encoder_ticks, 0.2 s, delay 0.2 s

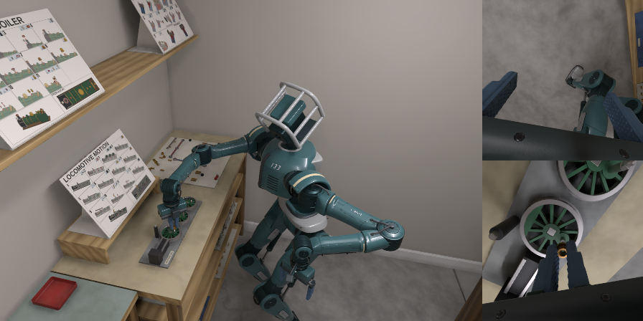R joints 85 5 -81 59 -99 95 -47, 553 -5 76, 1 -1 -100, -98 -20 0, 12. L joints 90 122 -100 141 -98 84 -135, 189 420 33, 0 0 -100, 42 -91 0, 110. Torso joints 356. Base. Camera 695 1104 1107, -31 -78 -54, -93 36 2
3019,2100,1130,2724,920,3134,1510,12,3075,3437,906,3657,933,3000,509,110,356,0,0,2048

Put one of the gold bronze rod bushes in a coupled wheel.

3017,2102,1129,2725,919,3132,1510,0,3075,3437,906,3657,933,3000,509,110,356,0,0,2048
